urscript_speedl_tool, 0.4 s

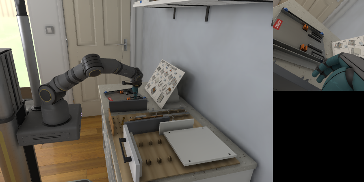R 1 515 1188, -2 100 1, 11 -1 99, 26, tips 13 20 104, 20 59 105, 5 58 105. Base. Camera 627, 1 37 93, 100 -2 0

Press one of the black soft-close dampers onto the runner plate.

speedl(in_tool([-0.071, -0.187, 0.053, 0.04, -0.06, -0.54]), a=5)
rq_move(173)
set_thumb([0.000, 0.000, 0.000])
set_index([0.000, 0.000, 0.000])
set_middle([0.000, 0.000, 0.000])
set_base([0.000, 0.000, 0.000])
